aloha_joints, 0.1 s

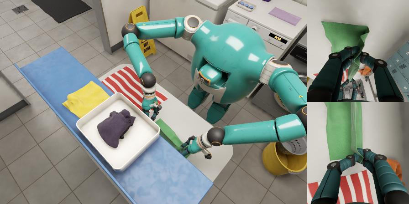R joints 90 61 -77 111 -101 55 -105, 504 -81 914, 27 36 -89, 96 -10 25, 0, tips 0 -3 143, 12 2 146, -12 1 145. L joints 123 63 -125 109 -78 26 64, 513 133 913, 27 -36 -90, 96 10 24, 0, tips 0 3 145, 12 -4 147, -12 -3 146. Torso joints 460. Base. Camera 845 239 1809, -41 -37 -83, -70 72 2
[2.146, 1.100, -2.173, 1.911, -1.358, 0.453, 1.117, 0.00, 0.000, 0.003, 0.145, 0.012, -0.004, 0.147, -0.012, -0.003, 0.146, 1.569, 1.070, -1.347, 1.934, -1.755, 0.966, -1.824, 0.00, 0.000, -0.003, 0.143, 0.012, 0.002, 0.146, -0.012, 0.001, 0.145, 0.460, 0.000, 0.000, 0.000]

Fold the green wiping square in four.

[2.147, 1.115, -2.211, 2.000, -1.641, 0.402, 1.387, 0.00, 0.000, -0.028, 0.123, 0.012, 0.022, 0.131, -0.012, 0.021, 0.132, 1.538, 1.086, -1.363, 2.034, -1.898, 0.950, -1.691, 0.00, 0.000, 0.023, 0.126, 0.012, -0.021, 0.132, -0.012, -0.019, 0.133, 0.460, 0.000, 0.000, 0.000]
